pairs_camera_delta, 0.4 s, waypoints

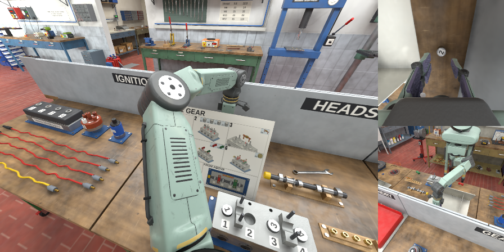R 176 6 715, -1 79 61, 32 -58 75, 46. Base. Head 18 38. Camera 553, 0 -79 -61

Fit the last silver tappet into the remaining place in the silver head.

position x=-2 y=+55 z=+45 rotation rx=+0.0 ry=-0.4 rz=-0.3 | base forward=+0 left=+0 turn_left=+0.0
